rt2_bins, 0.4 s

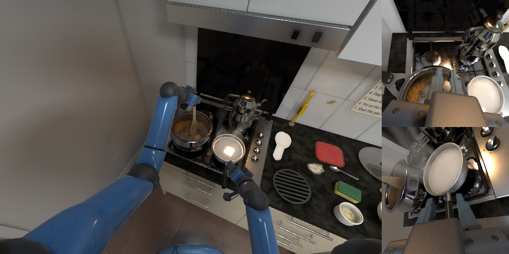R 463 -197 201, 82 8 -57, -32 -76 -56, 42. L 740 -29 366, 58 -48 -66, -64 -77 0, 14. Base. Head 0 50. Camera 107 0 911, 64 0 -77, 0 -100 0

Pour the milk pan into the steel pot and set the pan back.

0 128 128 128 128 128 128 140 145 143 128 128 128 128 254 128 128 128 128 128
